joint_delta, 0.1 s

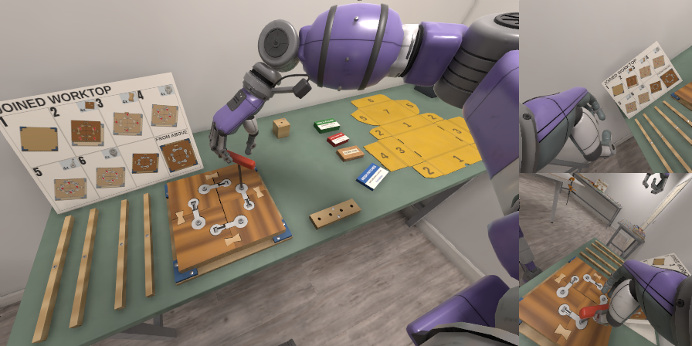R joints 117 49 -98 98 122 -61 -53, 467 -108 190, -1 0 -100, -6 100 0, 33, tips 15 23 124, 20 71 126, 4 71 125, -13 72 121. L joints 132 86 -67 110 91 -96 23, 396 401 409, 0 0 -100, -100 0 0, 12, tips 18 -28 106, 18 -66 108, 6 -43 74, -10 -40 65. Torso joints 469. Base. Head -22 49. Camera 140 -30 504, 61 -24 -76, -37 -93 0

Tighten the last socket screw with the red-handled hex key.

R468435535391557346272499t500500500i500501500r500500500 L499501499501500501500501t500500501i500501500m500500499r500500499 E501500
